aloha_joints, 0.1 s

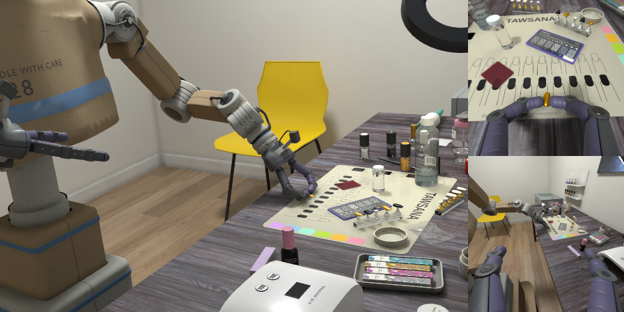R joints 26 61 -22 140 -45 5 167, 315 -111 260, 25 91 -34, 96 -28 -4, 126, tips 0 -74 146, 0 74 147. L joints 4 37 -8 102 -31 -47 146, 479 381 3, 69 0 -72, 0 -100 0, 7, tips 0 13 130, 0 -11 131. Torso joints 459. Camera 1012 -661 496, -55 77 -31, 83 55 -9
[0.063, 0.652, -0.141, 1.779, -0.534, -0.816, 2.548, 0.06, 0.000, 0.013, 0.130, 0.000, -0.011, 0.131, 0.446, 1.064, -0.381, 2.450, -0.787, 0.080, 2.914, 1.00, 0.000, -0.074, 0.146, 0.000, 0.074, 0.147, 0.459]

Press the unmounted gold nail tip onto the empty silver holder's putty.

[0.062, 0.652, -0.142, 1.775, -0.530, -0.815, 2.544, 0.00, 0.000, 0.011, 0.129, 0.000, -0.007, 0.131, 0.447, 1.064, -0.381, 2.450, -0.787, 0.080, 2.915, 1.00, 0.000, -0.074, 0.146, 0.000, 0.074, 0.147, 0.459]
